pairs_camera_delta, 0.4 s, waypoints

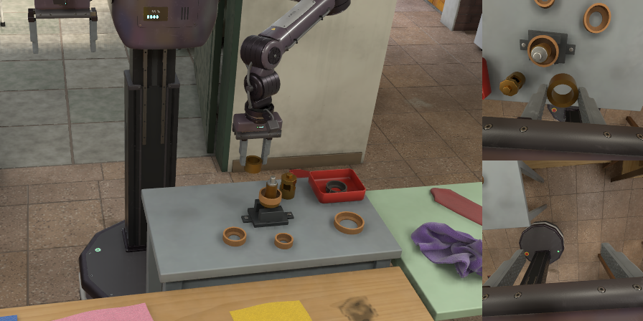R -383 -248 1555, -8 84 54, -96 7 -26, 110. L 30 -3 1769, -9 84 54, -97 6 -25, 44. Base. Camera 1094, 8 -84 -53

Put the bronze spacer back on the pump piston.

R: position x=+0 y=+0 z=+0 | L: position x=+49 y=+16 z=-29 rotation rx=-0.2 ry=+0.1 rz=-0.2 grip=-6 | base forward=+0 left=+0 turn_left=+0.0
